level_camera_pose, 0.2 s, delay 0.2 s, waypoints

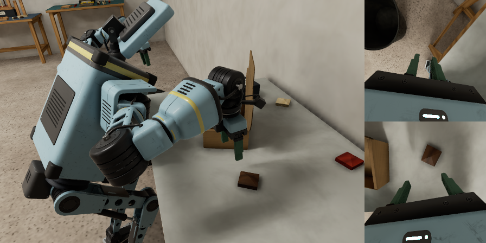R 112 465 622, 10 99 6, 30 3 -95, 79. L -226 452 1409, 14 99 9, 57 0 -82, 30. Base. Camera 1396, -3 51 86, 100 7 0
R528616405510599506530503405079 L443613602514599509557500418030 B500500500

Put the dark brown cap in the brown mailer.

R537620403504600502491502400079
